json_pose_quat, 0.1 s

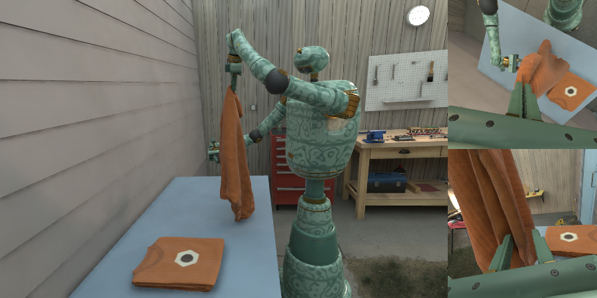R 505 -101 329, -3 100 -9, 100 3 1, 34. L 429 -14 716, 4 -33 -94, 9 94 -33, 3. Base. Camera 680 1123 723, -15 -95 -25, -98 18 -7
{"right": {"position": [0.505, -0.101, 0.329], "rotation": [0.483, -0.513, -0.533, -0.469], "gripper": 0.034}, "left": {"position": [0.429, -0.014, 0.716], "rotation": [0.028, 0.039, 0.985, -0.167], "gripper": 0.003}, "base": [0.000, 0.000, 0.000]}

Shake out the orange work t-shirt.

{"right": {"position": [0.504, -0.099, 0.328]}, "left": {"rotation": [0.028, 0.040, 0.985, -0.167], "gripper": 0.000}, "base": [0.000, 0.000, 0.001]}
